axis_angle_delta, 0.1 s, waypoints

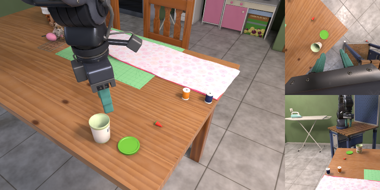R 461 494 282, 9 4 -100, 19 -98 -2, 46. Camera 473 86 620, 14 76 -63, 98 -19 0

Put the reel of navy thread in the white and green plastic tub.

position: 5.6 3.4 -2.1; rotation: 0.31 -0.64 0.70 1.3
